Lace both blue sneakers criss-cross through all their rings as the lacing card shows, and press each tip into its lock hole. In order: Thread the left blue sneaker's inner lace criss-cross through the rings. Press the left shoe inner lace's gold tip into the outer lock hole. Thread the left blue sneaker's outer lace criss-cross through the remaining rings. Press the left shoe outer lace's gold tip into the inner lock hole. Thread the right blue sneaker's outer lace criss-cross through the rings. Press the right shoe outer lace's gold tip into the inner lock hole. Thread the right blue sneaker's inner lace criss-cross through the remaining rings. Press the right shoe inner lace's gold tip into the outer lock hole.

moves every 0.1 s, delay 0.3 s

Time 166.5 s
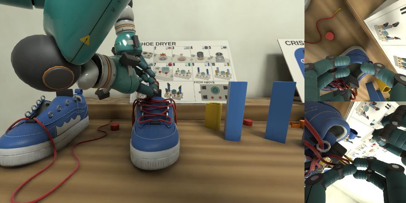C510 R501504339558508581448426544000t500494629i512505631m488503630e517444284 L488506353518598504569485571018t500518630i512483631m488483631e426463299 E500510

hold
hold
R500502500
hold
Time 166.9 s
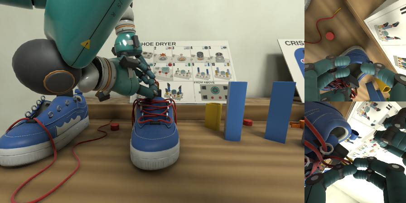C510 R501505339558508581448426543000t500494629i512505631m488503630e516445284 L488506353518598504569485571018t500518630i512483631m488483631e426463300 E500510

hold
Rt500500499i500499499m500501500
Rt500495499i500504499m500506500
Rt500492500i500507499m500509500
Rt500492501i500508500m500508501
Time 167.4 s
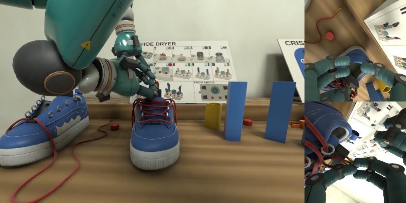C510 R501505339558508581448426543000t500494629i512505631m488503630e516445284 L488506353518598504569485571018t500518630i512483631m488483631e426463300 E500510

Rt500495501i500505501
Rt500498500
hold
Rm500501500
